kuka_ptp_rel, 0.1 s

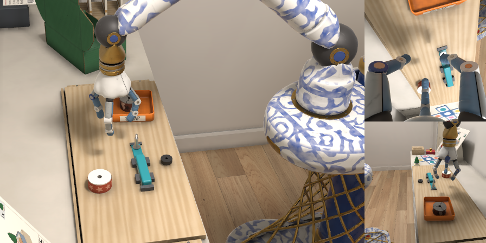R joints 25 45 11 80 -10 56 -129, 581 -166 104, -1 0 -100, -46 89 0, 69, tips 0 -42 146, 37 21 147, -37 21 147. Torso joints 537. Base. Camera 1024 992 1019, -39 -70 -59, -89 45 5

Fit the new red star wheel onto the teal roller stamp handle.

PTP_REL {A1 -2.24, A2 1.39, A3 0.10, A4 -2.70, A5 -0.16, A6 1.32, A7 2.00}
GRIP(69.3)
